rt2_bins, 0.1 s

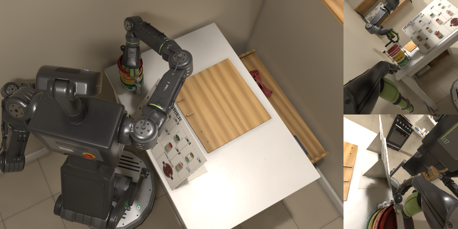R 413 -67 226, -1 0 -100, -99 -13 1, 31, tips 14 24 124, 24 70 125, 7 70 126, -10 41 66, -22 39 60. L 234 253 144, 21 -31 -93, -55 75 -37, 96, tips 15 12 123, 21 -106 124, 4 -106 125, -13 -107 122, -28 -104 102. Base. Camera -356 -372 1650, 39 6 -92, 24 -97 4

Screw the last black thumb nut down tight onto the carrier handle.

0 128 128 128 128 128 128 175 128 128 128 128 128 128 128 128 128 128 128 128 128 128 128 128 128 128 128 128 128 0 128 128 128 128 128 128 128 128 128 128 128 128 128 128 128 128 128 128
